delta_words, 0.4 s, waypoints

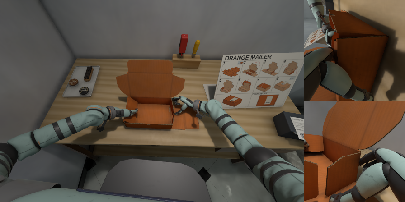R 117 628 375, -73 68 -9, -46 -39 80, 49, tips 21 -3 104, 13 82 106, 5 37 62. L -135 616 340, 7 77 64, -100 5 5, 66, tips 13 -3 106, 17 -81 107, 4 -83 106. Base. Head 5 52. Camera 653, -1 83 55, 100 1 0

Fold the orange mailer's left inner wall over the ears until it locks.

R left 1 down 8 near 2 tipaway 2 ccw 1 close 15t468503495i503492502m500499500 L right 1 down 2 away 1 tipaway 0 close 2t500501500i500501500m500500501 B500500500 E499499
